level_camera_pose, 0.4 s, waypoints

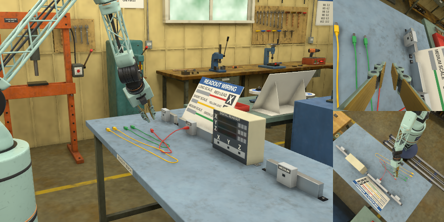R -94 445 1703, 23 76 60, 87 -44 23, 20. Base. Camera 537, 0 24 97, 100 1 0
R477611676523576560587456523020 B500500500

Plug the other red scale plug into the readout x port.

R475615676519577561587458527020
